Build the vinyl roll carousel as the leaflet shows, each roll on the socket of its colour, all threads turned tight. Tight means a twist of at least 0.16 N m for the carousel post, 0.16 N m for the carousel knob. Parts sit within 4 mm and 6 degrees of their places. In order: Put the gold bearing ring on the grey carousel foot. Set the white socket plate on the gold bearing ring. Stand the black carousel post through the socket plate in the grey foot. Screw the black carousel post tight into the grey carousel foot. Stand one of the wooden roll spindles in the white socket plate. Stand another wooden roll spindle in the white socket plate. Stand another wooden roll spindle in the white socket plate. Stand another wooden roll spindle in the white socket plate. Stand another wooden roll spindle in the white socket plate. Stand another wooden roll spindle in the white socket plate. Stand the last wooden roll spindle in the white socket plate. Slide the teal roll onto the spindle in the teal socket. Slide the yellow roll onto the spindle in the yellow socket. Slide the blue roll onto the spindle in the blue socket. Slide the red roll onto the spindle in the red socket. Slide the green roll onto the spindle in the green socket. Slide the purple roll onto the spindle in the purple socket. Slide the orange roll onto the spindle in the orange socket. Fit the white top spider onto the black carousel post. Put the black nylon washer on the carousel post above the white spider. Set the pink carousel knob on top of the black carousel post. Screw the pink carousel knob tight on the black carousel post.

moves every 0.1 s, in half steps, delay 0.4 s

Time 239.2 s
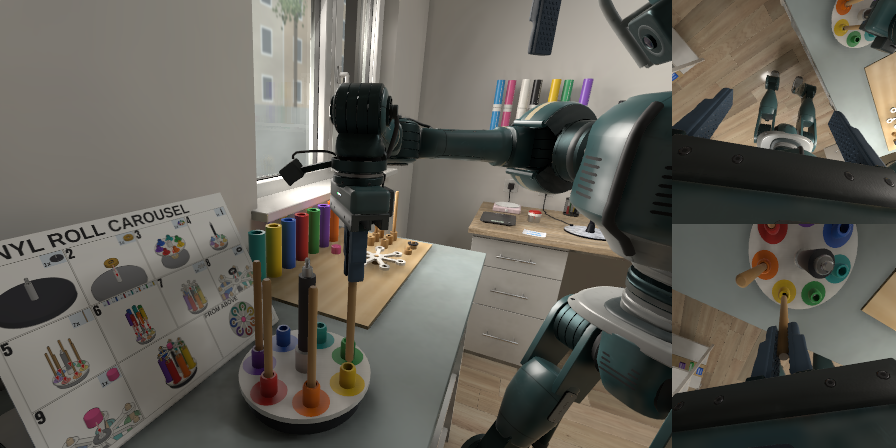C517 R508553360500600501475499597011e531512431 L552486326500600500468500595110e617448293

R499536503
R500528500
R500516500
hold
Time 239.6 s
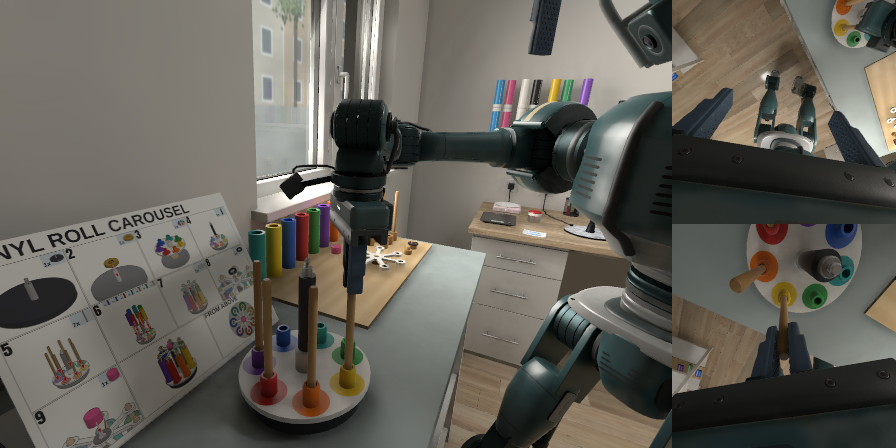C517 R507559360499600501475498597011e531514431 L552486326500600500468500595110e617448293

hold
R500502500500500500515
hold
hold
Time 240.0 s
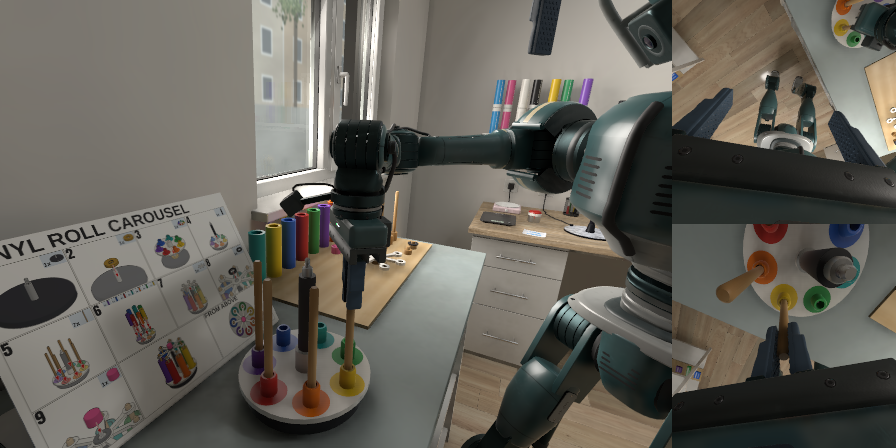C517 R507564360499600501475499597011e531517431 L552486326500600500468500595110e617448293

hold
hold
hold
hold
